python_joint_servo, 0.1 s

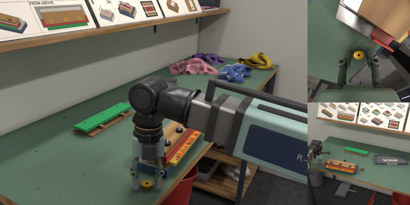R joints -4 97 26 26 0 -97 -123, 557 31 18, 0 0 -100, -81 -59 0, 40. Torso joints 495. Base. Camera 235 565 469, 47 -81 -36, -86 -51 3
arm.servo_j([-0.062, 1.689, 0.026, 0.026, -0.002, -1.690, -2.140])
arm.gripper.move(0.040)
torso.move(0.495)
base.move(0.000, 0.000, 0.000)

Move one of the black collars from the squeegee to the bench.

arm.servo_j([-0.062, 1.708, 0.026, 0.026, -0.002, -1.710, -2.140])
